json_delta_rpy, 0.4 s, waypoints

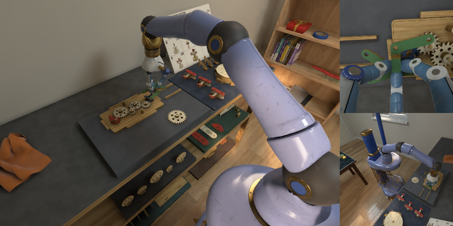R 661 -130 104, 0 3 -100, 63 77 2, 7, tips 0 -14 146, 12 7 146, -6 4 144. Base. Camera 162 329 606, 47 -53 -71, -75 -66 0

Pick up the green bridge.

{"arm": {"position": {"x": 6.8, "y": 59.6, "z": 0.2}, "rotation": {"roll": 0.5, "pitch": 2.0, "yaw": -25.2}, "grip": 0.00, "thumb": {"thumb_x": 0.0, "thumb_y": 9.2, "thumb_z": -4.2}, "index": {"index_x": -7.2, "index_y": -10.6, "index_z": -5.3}, "middle": {"middle_x": 2.6, "middle_y": -1.8, "middle_z": -1.4}}, "base": {"forward": 0.1, "left": 0.0, "turn_left": 0.0}}
